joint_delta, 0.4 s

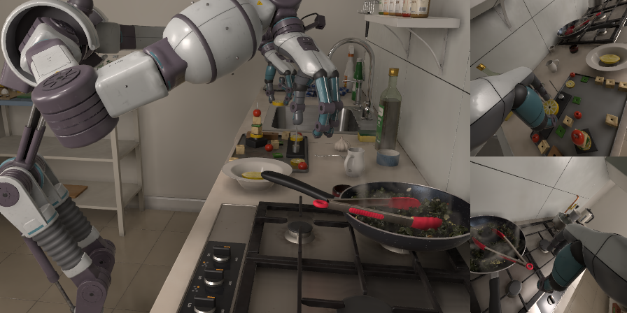R joints 75 74 -32 102 43 -115 80, 627 -655 269, -3 -2 -100, 25 -97 1, 76, tips 21 10 153, 30 106 155, 5 106 155. L joints 106 42 -81 101 85 -59 11, 737 32 175, -5 -5 -100, -64 77 0, 24, tips 21 -27 153, 22 -88 154, 9 -55 79. Torso joints 490. Base. Camera 355 -1470 480, 14 94 -32, 99 -15 0

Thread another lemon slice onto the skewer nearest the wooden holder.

R502500501500501499499501t500500500i500501500m500499500 L505465526346614464281485t501491498i501509498m500501501 T499 B500500500
